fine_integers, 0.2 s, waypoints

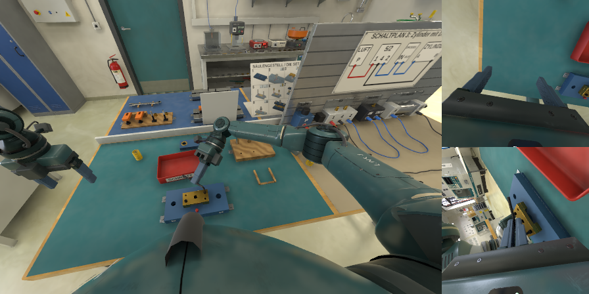R 392 23 88, -63 57 -52, 39 -34 -85, 4. L 410 369 151, 0 0 -100, 0 -100 0, 95. Base. Head -10 45. Camera 109 -14 520, 70 -12 -71, -17 -99 0
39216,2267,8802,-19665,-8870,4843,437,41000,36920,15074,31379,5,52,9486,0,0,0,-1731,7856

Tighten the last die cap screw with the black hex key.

39638,1629,8687,-20259,-6872,3757,0,41035,36896,15086,31401,-97,11,9486,20,-29,-2,-1724,7848
